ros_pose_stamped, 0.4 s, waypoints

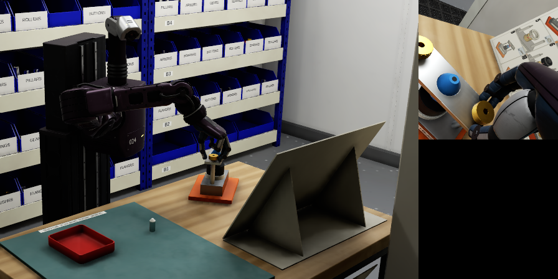R 487 -231 125, -1 -1 -100, 92 39 -1, 29, tips 13 18 104, 20 60 106, 5 60 105, -9 35 47, -18 35 43. Base. Camera 1176 -1876 759, -37 87 -31, 91 40 4
pose: {position: {x: 0.4869, y: -0.2305, z: 0.1249}, orientation: {x: -0.552, y: -0.834, z: 0.005, w: 0.003}}
gripper: {position: 0.0290}
thumb: {thumb_x: 0.0130, thumb_y: 0.0182, thumb_z: 0.1040}
index: {index_x: 0.0201, index_y: 0.0601, index_z: 0.1056}
middle: {middle_x: 0.0055, middle_y: 0.0596, middle_z: 0.1055}
ring: {ring_x: -0.0086, ring_y: 0.0349, ring_z: 0.0472}
little: {little_x: -0.0183, little_y: 0.0349, little_z: 0.0429}
base: {forward: 0.0000, left: 0.0000, turn_left: 0.000}

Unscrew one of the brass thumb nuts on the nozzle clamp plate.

pose: {position: {x: 0.4876, y: -0.2300, z: 0.1248}, orientation: {x: -0.860, y: -0.510, z: 0.001, w: 0.002}}
thumb: {thumb_x: 0.0134, thumb_y: 0.0186, thumb_z: 0.1040}
index: {index_x: 0.0201, index_y: 0.0599, index_z: 0.1056}
middle: {middle_x: 0.0055, middle_y: 0.0610, middle_z: 0.1054}
ring: {ring_x: -0.0085, ring_y: 0.0335, ring_z: 0.0534}
little: {little_x: -0.0175, little_y: 0.0334, little_z: 0.0474}
